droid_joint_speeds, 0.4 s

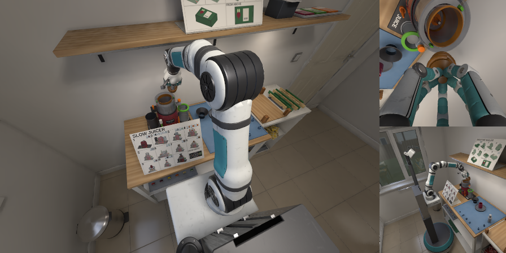R joints -3 17 94 -4 38 18, 722 22 386, 51 -2 -86, 84 -22 50, 10, tips 0 -14 144, 13 -5 145, 7 11 145, -8 10 144, -13 -4 144. Torso joints 777. Base. Head -20 52. Camera 13 161 856, 58 -21 -79, -34 -94 0

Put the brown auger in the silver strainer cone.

[-0.21, -0.03, 0.09, -0.03, 0.03, -0.37, 0.81, 0.000, 0.000, 0.000, 0.000, 0.000, 0.000, 0.000, 0.000, 0.000, 0.000, 0.000, 0.000, 0.000, 0.000, 0.000, 0.000, 0.000, 0.000, 0.000, 0.00, 0.00]
